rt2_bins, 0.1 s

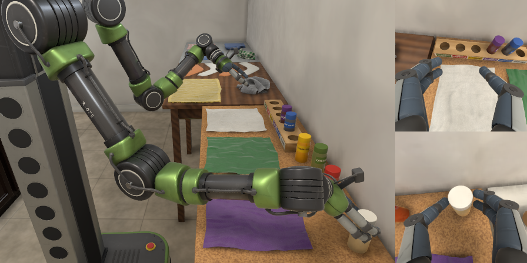R 742 -392 897, 77 -5 -64, -6 -100 0, 44, tips 0 -31 145, 12 30 147, -12 30 146. L 607 370 993, 77 -5 -64, -6 -100 0, 69, tips 0 43 146, 12 -43 146, -12 -43 146. Base. Camera 378 -862 1369, 1 89 -45, 100 -3 -2

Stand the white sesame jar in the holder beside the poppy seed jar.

0 128 128 128 128 128 128 182 128 129 128 128 127 128 128 127 128 128 128 128 128 128 128 114 128 128 128 128 128 128 128 128 128 128 128 128
